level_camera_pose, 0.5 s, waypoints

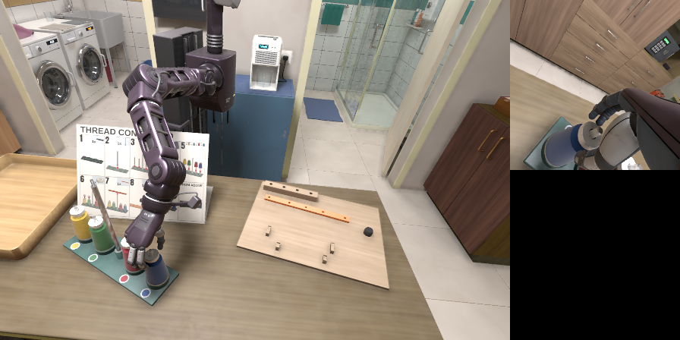R -201 550 365, -2 100 0, -44 -1 -90, 43, tips 12 11 104, 20 67 105, 5 67 105, -9 34 50, -18 34 45. Base. Camera 1516, 5 61 79, 100 -7 0
R450638341498600500456499410043t500500500i500500500m500500500r500500500l500500500 B500500500

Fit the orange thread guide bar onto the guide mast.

R450630342498600500456499410042t500501500i499500500r500499504l501498503
